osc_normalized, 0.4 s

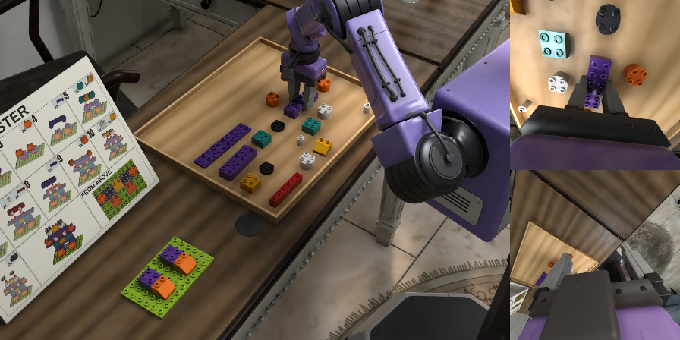R 594 -303 301, 0 0 -100, -52 -85 0, 94. L 532 25 25, 0 0 -100, 99 16 0, 30. Camera -311 977 1069, 51 -49 -71, -69 -73 0

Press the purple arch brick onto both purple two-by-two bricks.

[0.000, 0.000, 0.000, 0.000, 0.000, 0.000, -1.00, -0.019, 0.066, 0.166, 0.000, 0.000, 0.000, 0.97]
